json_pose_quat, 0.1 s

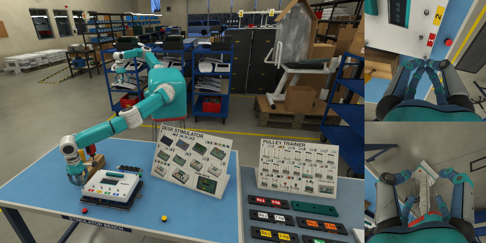R 359 -360 322, -1 0 -100, -100 -1 1, 72, tips 0 -43 123, 43 0 123, 0 43 123, -43 0 123. L 474 645 112, 1 -1 -100, -63 78 -1, 7, tips 0 11 123, 10 0 123, 0 -10 123, -10 0 123. Base. Camera 82 1439 800, -12 -88 -45, -99 15 -2
{"right": {"position": [0.359, -0.360, 0.322], "rotation": [0.003, 0.709, -0.705, -0.002], "gripper": 0.072, "thumb": [0.000, -0.043, 0.123], "index": [0.043, 0.000, 0.123], "middle": [0.000, 0.043, 0.123], "ring": [-0.043, 0.000, 0.123]}, "left": {"position": [0.474, 0.645, 0.112], "rotation": [0.002, -0.335, 0.942, -0.007], "gripper": 0.007, "thumb": [0.000, 0.011, 0.123], "index": [0.010, 0.000, 0.123], "middle": [0.000, -0.010, 0.123], "ring": [-0.010, 0.000, 0.123]}, "base": [0.000, 0.000, 0.000]}

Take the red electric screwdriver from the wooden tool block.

{"left": {"position": [0.474, 0.645, 0.116], "rotation": [0.001, -0.335, 0.942, -0.007], "gripper": 0.020, "thumb": [0.000, 0.017, 0.123], "index": [0.016, 0.000, 0.123], "middle": [0.000, -0.016, 0.123], "ring": [-0.016, 0.000, 0.123]}}
